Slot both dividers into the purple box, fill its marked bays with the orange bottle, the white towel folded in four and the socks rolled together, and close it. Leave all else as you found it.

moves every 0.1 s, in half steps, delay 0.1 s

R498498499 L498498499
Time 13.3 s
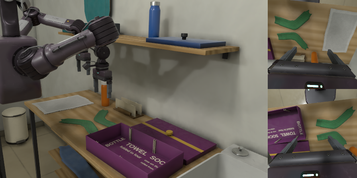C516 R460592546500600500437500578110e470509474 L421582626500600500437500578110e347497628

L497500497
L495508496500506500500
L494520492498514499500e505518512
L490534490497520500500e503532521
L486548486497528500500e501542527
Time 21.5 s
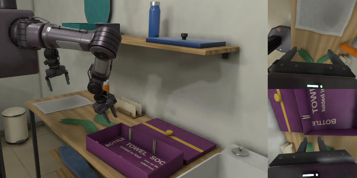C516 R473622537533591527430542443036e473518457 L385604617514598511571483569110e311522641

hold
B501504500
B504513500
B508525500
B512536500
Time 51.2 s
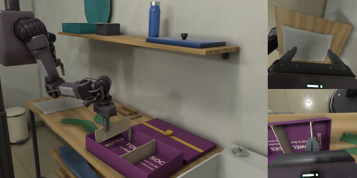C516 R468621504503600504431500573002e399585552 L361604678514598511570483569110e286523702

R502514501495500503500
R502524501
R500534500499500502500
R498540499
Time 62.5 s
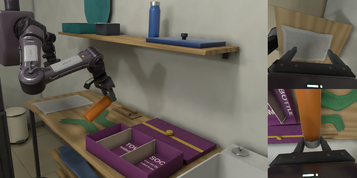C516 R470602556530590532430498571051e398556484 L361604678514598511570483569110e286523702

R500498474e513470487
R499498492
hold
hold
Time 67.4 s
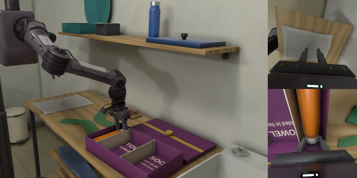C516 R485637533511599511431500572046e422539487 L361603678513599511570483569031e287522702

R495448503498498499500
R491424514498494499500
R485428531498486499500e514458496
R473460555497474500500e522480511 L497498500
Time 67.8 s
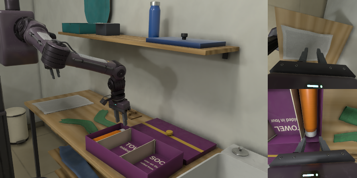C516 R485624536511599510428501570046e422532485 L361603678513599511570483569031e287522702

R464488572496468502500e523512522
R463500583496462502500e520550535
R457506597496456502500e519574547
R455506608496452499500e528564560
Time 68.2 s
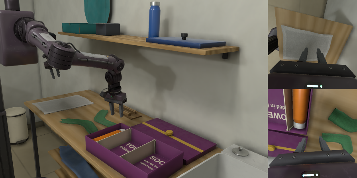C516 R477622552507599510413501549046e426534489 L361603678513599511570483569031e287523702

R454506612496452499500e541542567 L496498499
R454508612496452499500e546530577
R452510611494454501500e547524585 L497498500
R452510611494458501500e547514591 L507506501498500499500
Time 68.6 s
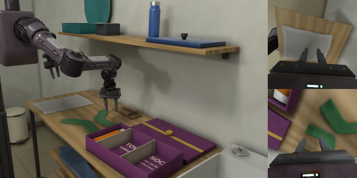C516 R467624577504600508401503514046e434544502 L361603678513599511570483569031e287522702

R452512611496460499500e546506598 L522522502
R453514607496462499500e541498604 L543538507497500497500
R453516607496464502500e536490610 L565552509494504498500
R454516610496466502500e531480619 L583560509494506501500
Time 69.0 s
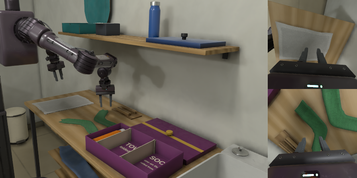C516 R457628601502600505401503483046e444546523 L368609679514599509570484569031e291525702

R454516610497466500500e523472626 L595562508495510506500
R455516605497466500500e509470627 L599560509495512512500
R456516604497468500500e491486627 L600556507494512513500
R456516601497468500500e474502623 L597552508495510512500
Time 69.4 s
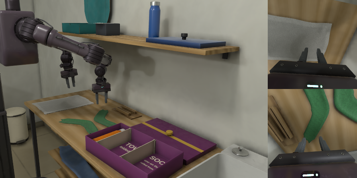C516 R448632626500600502409501459046e449540550 L389623682508600503576492564031e313533702

R458514592497470500500 L589548511497506510500
R466510576498476499500 L574538511498502509500
R474506554498484499500 L552526509
R484502529500492500500 L529514506
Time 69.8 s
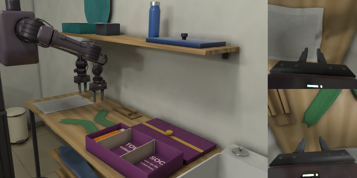C516 R440635645500600500419500441046e442541573 L408634684500600500579500561031e337538695

R492500509500496500500 L509504502500500500500
hold
hold
L498498499
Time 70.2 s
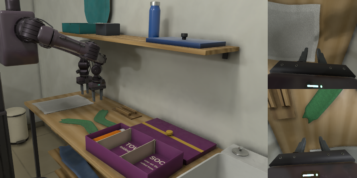C516 R439635647500600499421500439046e439541578 L410635685500600500579500561031e341539692

hold
hold
R499498494
hold
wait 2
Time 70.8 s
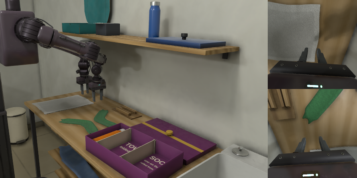C516 R439635647500600500421500439046e440541578 L410635685500600500579500561031e341539692

B500504500
B499514500
B499529500
B498541500
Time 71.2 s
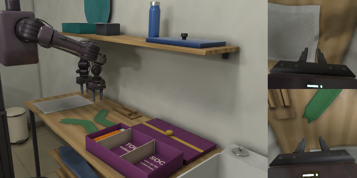C516 R438635648499600500421500439046e438541580 L409635686500600500579500561031e340539694

B498547500
R493498505 B498547501
B498540500
B499527500
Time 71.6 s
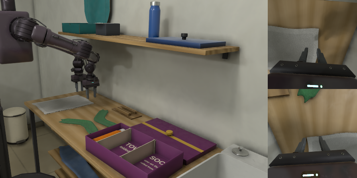C516 R424635664500600499421500439046e425541595 L395635702500600500579500561031e326539709

B500512500
hold
L504498493
hold
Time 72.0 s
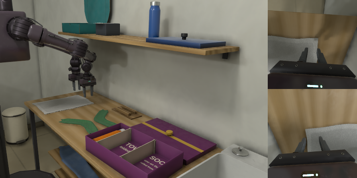C516 R419635669500600499421500439046e420541599 L390635707500600500579500561031e322539714

hold
hold
hold
hold
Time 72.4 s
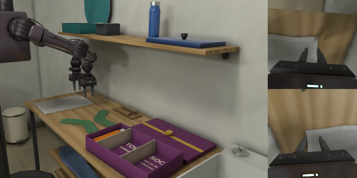C516 R420635669500600500421500439046e421541600 L391635707500600500579500561031e322539714

hold
R506514508499500502485 L509516502499500502500
R509534520497500503500 L514536509497500503500
R507550524497500503500 L512552510497498503500
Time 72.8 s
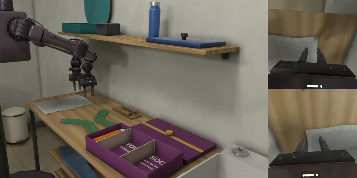C516 R420637670499600499421499439046e419541602 L391636707500600499579501561031e323539713

R506556518499500502500 L508556509497498503500
R502544507 L503544503
R500526500502500501500 L500526497
R498510496 L498510496
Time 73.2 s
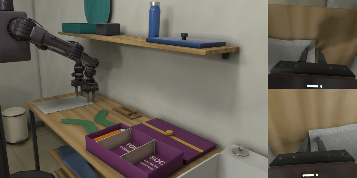C516 R422648674497600497421496439031e410545611 L394648710497600497579504562031e330544706

hold
R498508496
hold
R498506496500500500469 L498508496500500500469
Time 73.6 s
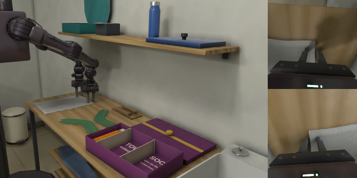C516 R422649674497600498421496439031e409545612 L394648710497600498579504562031e331544706

hold
hold
L500506497501500498500
hold
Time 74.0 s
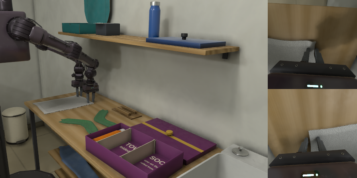C516 R422649674496600498421496439027e408546612 L394648709497600497579504562013e331545705

R501508496
R496506492500500497500 L494506501
R492492488501500496500 L490490497503500497500
R484472482505500494500 L484470492508500494500
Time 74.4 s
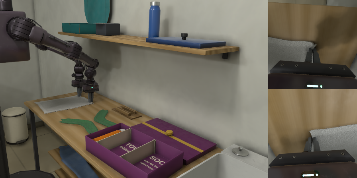C516 R422648675498600498421497439006e409545612 L394648709498600497579503561004e331544706

R473452473508500491500 L474448481509500489500
R466436466510500488500 L463432469510500488500
R453432459510500485500 L451432462510500488500
R443438453510500485500 L443438456510500488500
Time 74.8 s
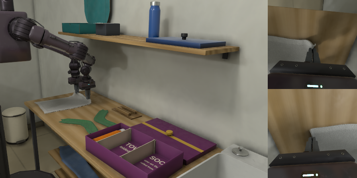C516 R417639671504600504421505438003e420544598 L389639706505600504579494561004e318541715

R437450448508500491500e523486462 L435452449508500491500e446482525
R432462444e521464484 L429464444
R426474442499500502500e517454501 L426474442
R422482438496500505500e511452512 L423482439496500505500
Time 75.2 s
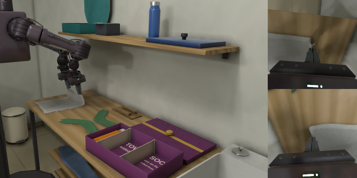C516 R403628660512599510422515439003e426539589 L375627695512599509578485561004e304538721

R420494434492500506500e504460517 L420494437494500508500e485488506
R420504434491500511500e499470520 L420504437494500511500e495484506
R420516434491500511500e496490517 L420516437493500512500e500490503
R423524436492500509500e491516511 L422524438493500512500e497504500
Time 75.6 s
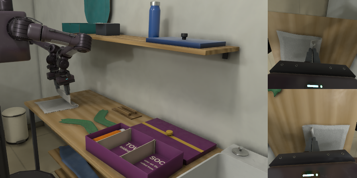C516 R386626646507600506421509439003e428530592 L358626682507600506578491561004e299535723

R425534440494500508500e486534507 L426532442494500508500e488518495
R429542444495500506500 L429542444496500505500
R438548449 L437548451497500503500
R449550458499498502500 L448552460497500503500
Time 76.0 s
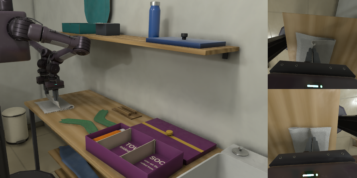C516 R370633633501600501421501439003e425536594 L342633669501600501579498562004e297539722

R460546467499500502500 L461548468
R472538477e486538491 L472538477
R485524487 L483524486e491518492
R494510492 Le493510496
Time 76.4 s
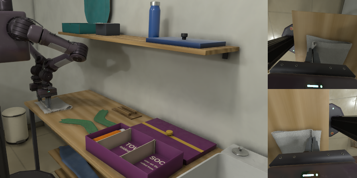C516 R360643626500600500421500439003e421546594 L333643662500600500579500562004e294545720

hold
hold
hold
hold
R501498498500500500528 L498498499502500501528
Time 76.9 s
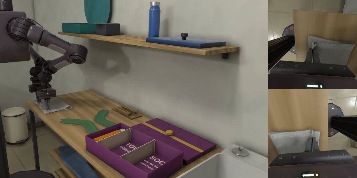C516 R360644626500600500421500439003e421547593 L332644661500600500579500562004e293546719

hold
L500500497500500500500
hold
L498498499
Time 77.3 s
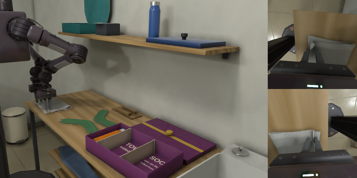C516 R360644626500600500421500439023e421547593 L332644661500600500579500562028e293547719

hold
hold
hold
R495498496 L497500495
R486500489 L487500487
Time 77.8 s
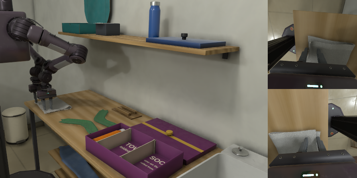C516 R360644626500600500421500439031e421547593 L332644661500600500579500562032e293546719

R477500481 L477500481
R472496477 L472494477
R475484480500496500500 L473480483
R487460494500490500500 L478456508
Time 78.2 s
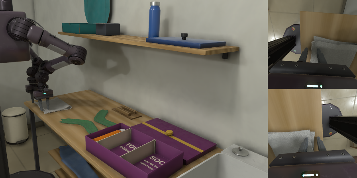C516 R355644622500600500421500438031e419549594 L327643658500600500579500562032e291547719

R501442514500478500500e507458529 L483440543
R512450536500458500500e507432548 L482446581
R516466550500442500500e502434545 L478456606
R512478551498438499500 L471460614
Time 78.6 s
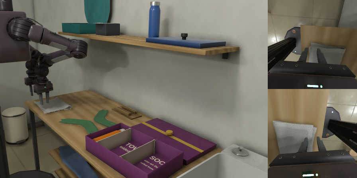C516 R356634627500600500438500421031e420541600 L323632670500600500579500562032e280538722

R506484544500438500500 L469462607
R504490539500436500500 L471464598
R505492538500436500500 L476468586
R502492538500436500500 L481476564
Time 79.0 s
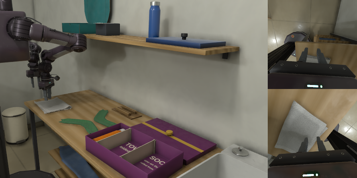C516 R357631637500600499482499402031e419533607 L317624694500600500579500562032e257523719

R503492541502436501500e487468528 L487486541
R503492541502436501500e485478524 L493494518
R502492538500438500500e486488520
R502494533500444500500
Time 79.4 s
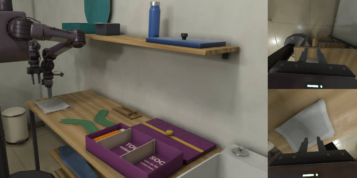C516 R358629647500600500530500405031e416527613 L314622702500600500579500562032e250519716

R501494527501452498500 L501498496
R500494518501464498500
R500496513502476501500 L500498497
hold
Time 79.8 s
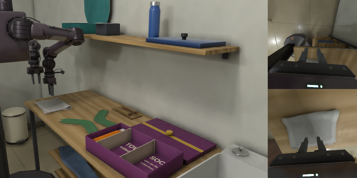C516 R358628653500600500559500420031e413524617 L314622701500600500579500562032e250519716

R501498498500498500500
hold
hold
R496514499501500498529
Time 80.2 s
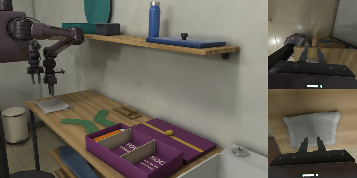C516 R358628653500600500562500421031e413524617 L314622701500600500579500562032e250519716

R493530502501498498500
R493540502500496500500
R493542502
R493548499502498501500
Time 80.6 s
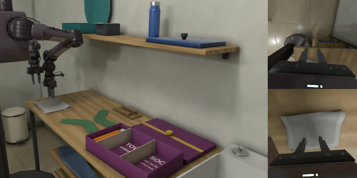C516 R357635654500600500563499422052e410527619 L314622701500600500579500562032e250519716

R497550497
R500544497
R500532497
R500524497
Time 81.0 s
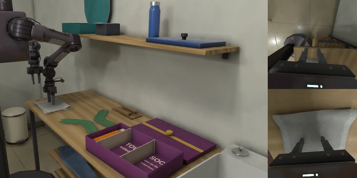C516 R357645654500600500563500423060e408534619 L314622701500600500579500562032e250519716

R498518499
R500510500
hold
hold
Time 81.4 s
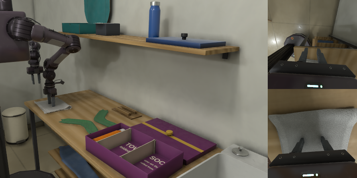C516 R356647654500600500564500423060e407536619 L314622701500600500579500562032e250519716

hold
R501506498500500500490
R500506497500500500490
R500506497500500500490
hold
R501508498500500500490
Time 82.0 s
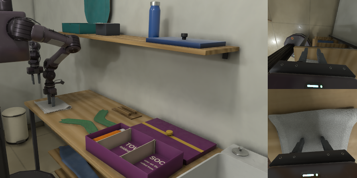C516 R356647654500600500564500423052e407536619 L314622701500600500579500562032e250519716

R503506497500500500490
R502506494501500498490
R502508494501500498490
R501506496500500500490
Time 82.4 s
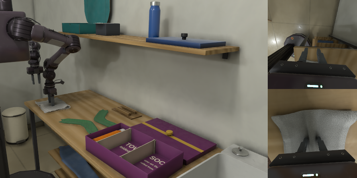C516 R356647655500600500564500423034e407536619 L314622701500600500579500562032e250519716

R501506496500502500490
R501508496500502500490
R501506496500500500490
R501506496500500500491
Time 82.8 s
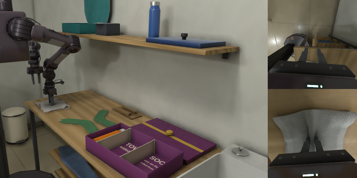C516 R356648655500600501563500423018e407536619 L314622701500600500579500562032e250519716

R501508496500500500492
R501506496500500500493
R501506496500500500493
R502496494500500500494
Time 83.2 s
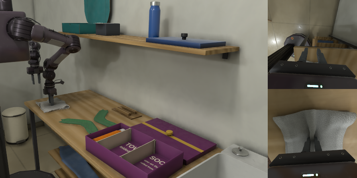C516 R356647654500600501564500423013e407536619 L314622701500600500579500562032e250519716

R506476492500500500494e507480501
R509452489499500502494
R511428486
R514416483
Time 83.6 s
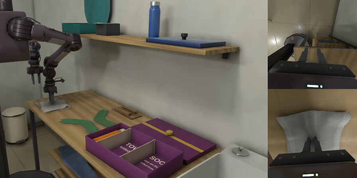C516 R357642654500600500564501423012e409532618 L314622702500600500579500562032e250519716

R515414481
R519414477
R528418469498500499500
R540424461
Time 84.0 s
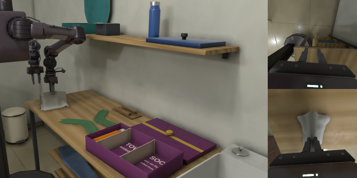C516 R361624650499600500564501423012e417521614 L314622701500600500579500562032e250519716

R551434451500498500500e542446439
R561448439e545450423
R569462429500498500500
R575472427500496500500
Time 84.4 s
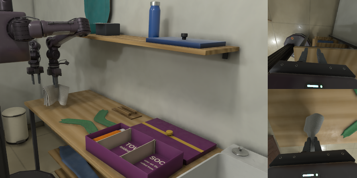C516 R372609640500600501565500424012e426509600 L314622702500600500579500562032e250519716

R578482424498496499500
R578486424498496499500
R578486424
R579484423500498500500e500486365
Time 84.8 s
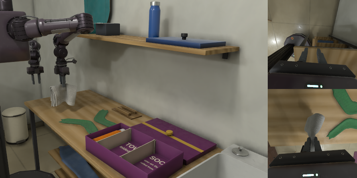C516 R389604624500600500567500425012e434504574 L315622701500600500579500562032e250519716

R581484421500496500500e486490366
R577486426
R574488429498496499500
R562488440
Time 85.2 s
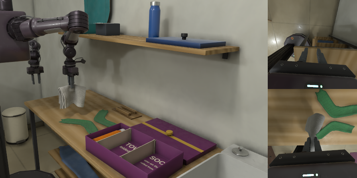C516 R407601607500600501568501427012e431503544 L314622701500600500579500562032e250519716

R544490456
R524494473
R509498489
hold
